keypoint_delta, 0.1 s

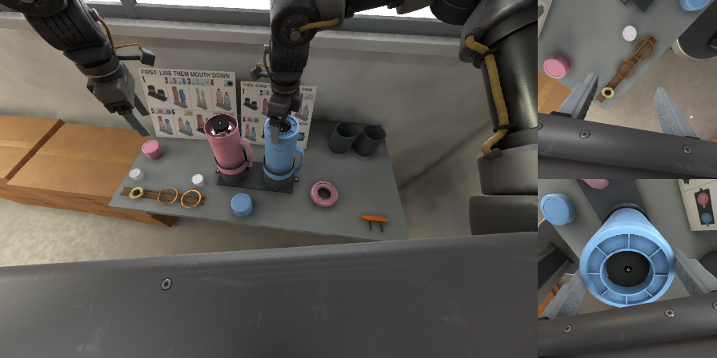R 38 389 401, 0 100 0, 37 0 93, 102. L -327 332 364, 0 100 -1, 33 -1 -94, 70. Base. Camera 694, 0 87 49, 100 0 0

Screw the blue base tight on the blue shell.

R500501500500500505500500495 L500500500 B500500500
